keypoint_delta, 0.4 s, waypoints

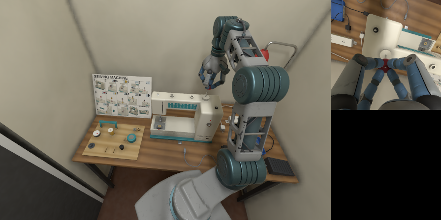R 221 432 574, 0 100 0, -81 0 58, 18, tips 0 -20 156, 18 0 156, 0 17 155, -19 0 156. Base. Head -26 47. Camera 1532, 0 74 68, 100 0 0

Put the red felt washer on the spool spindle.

R500548500487499509511499492t500501499i496500498m500497499r503500498 B500500500
